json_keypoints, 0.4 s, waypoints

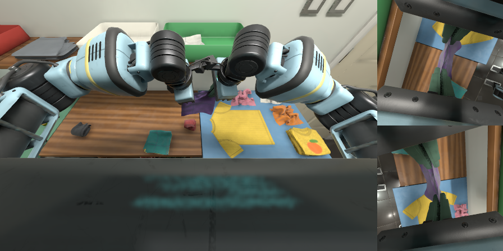R 445 -83 1129, 45 19 -87, 87 11 47, 3. L 436 -6 1131, 49 -23 -84, -87 -12 -47, 3. Base. Head 0 54. Camera 82 0 1433, 58 0 -81, 0 -100 0
{"right": {"points": [390.8, -105.1, 1234.0, 434.9, -84.2, 1123.8, 455.0, -81.6, 1134.7]}, "left": {"points": [377.3, 21.3, 1232.3, 425.5, -7.2, 1125.5, 445.7, -4.4, 1136.4]}, "base": [0.0, 0.0, 0.000], "head": [0.002, 0.949]}

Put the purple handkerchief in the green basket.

{"right": {"points": [379.8, -119.2, 1371.7, 453.2, -105.1, 1277.1, 471.6, -105.4, 1294.6]}, "left": {"points": [385.5, 6.6, 1370.9, 456.7, -29.0, 1280.5, 471.3, -29.0, 1294.2]}, "base": [0.1, 0.1, 0.000], "head": [0.001, 0.948]}
